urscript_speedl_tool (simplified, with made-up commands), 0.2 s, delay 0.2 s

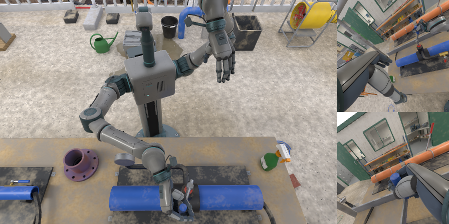R 71 685 67, 83 42 -37, -40 0 -92, 0, tips 19 50 118, 23 63 121, 6 45 121, -8 29 63, -18 31 57. L 164 479 516, 0 100 0, -37 0 93, 93, tips 15 10 122, 21 -103 119, 4 -105 123, -13 -106 119, -28 -102 98. Camera 1062, 0 83 56, 100 0 0

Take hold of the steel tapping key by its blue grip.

right: speedl(in_tool([-0.065, -0.192, -0.127, -0.02, -0.13, 0.02]), a=5)
right: rq_move(253)
right: set_thumb([-0.002, -0.007, 0.003])
right: set_index([0.000, 0.000, 0.000])
right: set_middle([0.000, -0.008, -0.005])
right: set_ring([0.000, 0.000, 0.000])
right: set_little([0.000, 0.000, 0.000])
left: speedl(in_tool([0.000, 0.000, 0.000, 0.00, 0.00, 0.00]), a=5)
left: rq_move(0)
left: set_thumb([0.000, 0.000, 0.000])
left: set_index([0.000, 0.000, 0.000])
left: set_middle([0.000, 0.000, 0.000])
left: set_ring([0.000, 0.000, 0.000])
left: set_little([0.000, 0.000, 0.000])
